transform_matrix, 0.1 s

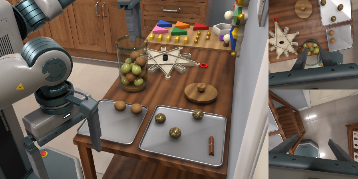R 604 -220 167, 0 0 -100, -27 -96 0, 128. L 503 319 242, 6 1 -100, 6 -100 0, 47. Base. Camera 925 -511 636, -39 73 -56, 90 44 -5
right matrix: 0.962 -0.274 0.001 0.604 -0.274 -0.962 -0.003 -0.220 0.002 0.003 -1.000 0.167; gripper: 0.128
left matrix: 0.996 0.060 0.065 0.503 0.059 -0.998 0.007 0.319 0.065 -0.003 -0.998 0.242; gripper: 0.047
base: 0.000 0.000 0.000

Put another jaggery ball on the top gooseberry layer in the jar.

right matrix: 0.962 -0.274 0.000 0.605 -0.274 -0.962 -0.002 -0.221 0.000 0.002 -1.000 0.166
left matrix: 0.989 -0.137 0.050 0.522 -0.138 -0.990 0.007 0.259 0.048 -0.014 -0.999 0.240
base: 0.000 0.000 0.001
